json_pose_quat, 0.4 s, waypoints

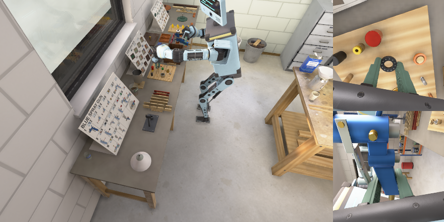R 360 -53 1045, -7 99 -8, 25 -5 -97, 28. L 608 129 854, 1 0 -100, -55 -84 -1, 30. Base. Camera 255 1608 2079, 10 -60 -79, -98 -18 1
{"right": {"position": [0.360, -0.053, 1.045], "rotation": [0.677, -0.724, -0.117, -0.060], "gripper": 0.028}, "left": {"position": [0.608, 0.129, 0.854], "rotation": [0.003, -0.959, 0.285, -0.005], "gripper": 0.030}, "base": [0.000, 0.000, 0.000]}

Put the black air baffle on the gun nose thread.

{"right": {"position": [0.359, -0.053, 1.046], "rotation": [0.677, -0.724, -0.119, -0.062], "gripper": 0.000}, "left": {"position": [0.565, 0.072, 0.977], "rotation": [0.000, -0.984, 0.179, -0.004], "gripper": 0.024}}
